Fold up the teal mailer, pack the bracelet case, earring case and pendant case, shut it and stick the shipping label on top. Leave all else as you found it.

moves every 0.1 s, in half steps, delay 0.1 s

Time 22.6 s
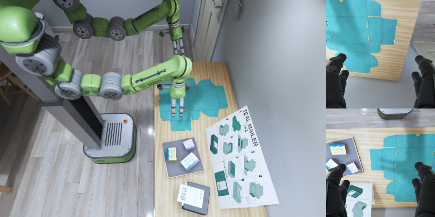C559 R518694373500600500497500600126t518426647i518574647m482574647r482426647e446658370 L526692467524597491498510599126t518574647i518426647m482426647r482574647e439658469

hold
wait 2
R497500499
R496502493497500499500
R495506485493498498500
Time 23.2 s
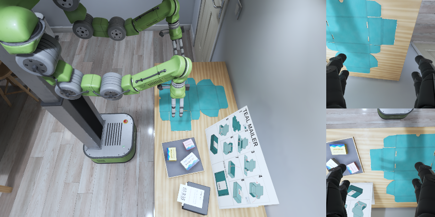C559 R518694373500600500497500600126t518426647i518574647m482574647r482426647e446658370 L526692467524597491498510599126t518574647i518426647m482426647r482574647e438659469

R494510477487496498500
R492514469483496499500
R491516463478494499500
R491516455473492496500
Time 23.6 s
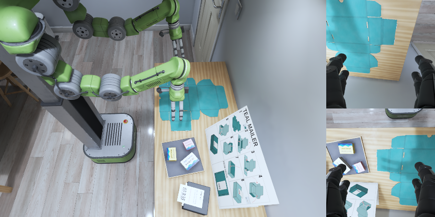C559 R517696367501600490495510599126t518426647i518574647m482574647r482426647e444660370 L526692467524597491498510599126t518574647i518426647m482426647r482574647e438659469

R490516446471492495500e482516502
R489514438467490496500e477514501 Le504506501
R490510434463488496500e475518502
R489508430458486495500e470524504
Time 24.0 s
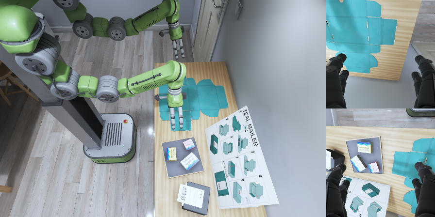C559 R516699356504596473489528595126t518426647i518574647m482574647r482426647e440664371 L526692467524597491498510599126t518574647i518426647m482426647r482574647e438659469

R492500427454484495500
R492492427449482494500
R495482430447480493500
R496472434443476494500e456528502
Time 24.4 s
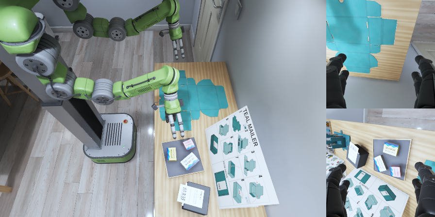C559 R515699341512583445481556581126t518426647i518574647m482574647r482426647e433669371 L526692467524597491498510599126t518574647i518426647m482426647r482574647e439659469

R498462439441474495500e452524502
R500454449439470494500e447524499
R504446463439466494500e444526498
R508436480437462494500e440524497
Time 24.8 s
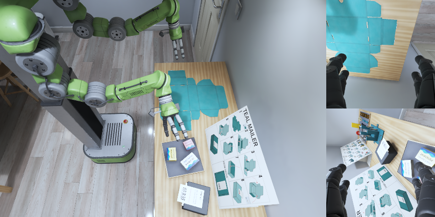C559 R516692327528554421472583547126t518426647i518574647m482574647r482426647e423675371 L526692467524597491498510599126t518574647i518426647m482426647r482574647e439659469

R510432499435460497500e438522498
R513430519434456497500e435518497
R515430539432452500500e433516495
R519432561432448504500e437512494
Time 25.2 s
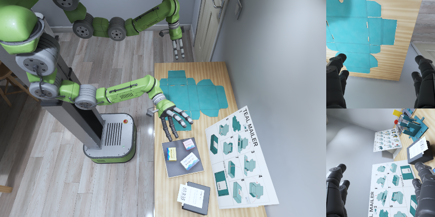C559 R520675327556512418467594491126t518426647i518574647m482574647r482426647e410679370 L526692467524597491498510599126t518574647i518426647m482426647r482574647e439659469

R524438583430446507500e443508494
R529444602429446509500e456502494 Le502500499
R535452615426446513500
R541458626421446516500
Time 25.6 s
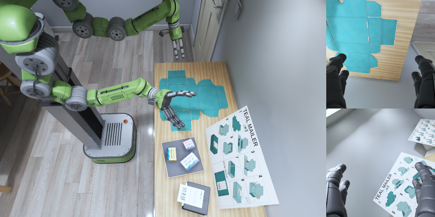C559 R526662345582482445475575438126t518426647i518574647m482574647r482426647e399680369 L526692467524597491498510599126t518574647i518426647m482426647r482574647e439659469

R545468631417450516500
R548476634412452515500
R548484634407454513500
R543492627405456511500
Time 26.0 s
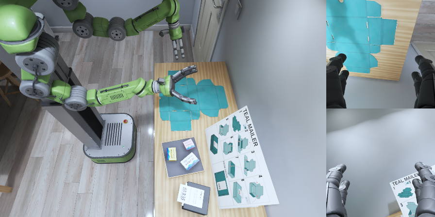C559 R536656374596473490497524403126t518426647i518574647m482574647r482426647e399680369 L526692467524597491498510599126t518574647i518426647m482426647r482574647e439659469

R539504620403458508500e548498505
R531514610402460504500e554496503
R521524599403460501500e554492503
R514536584405460501500e553486501
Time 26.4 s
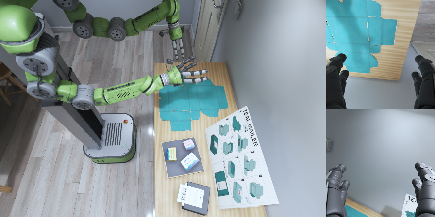C559 R544658399594486532524458413126t518426647i518574647m482574647r482426647e408679370 L526692467524597491498510599126t518574647i518426647m482426647r482574647e439659469

R506544568407458500500e553482501
R498550551409458499500e553480501
R493554534411458499500
R489556517415458499500
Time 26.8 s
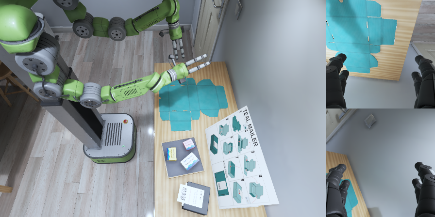C559 R544669413581515557541416465126t518426647i518574647m482574647r482426647e417676371 L526692467524597491498510599126t518574647i518426647m482426647r482574647e439659469

R485556501420460500500
R483552487424460501500
R481548475427460502500
R479542465431460502500
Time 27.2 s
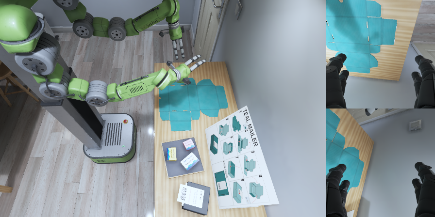C559 R542680413566544561541411520126t518426647i518574647m482574647r482426647e426672370 L526692467524597491498510599126t518574647i518426647m482426647r482574647e439659469

R477536457436462505500
R476530449441464506500
R477526445445466506500
R478518442450466509500
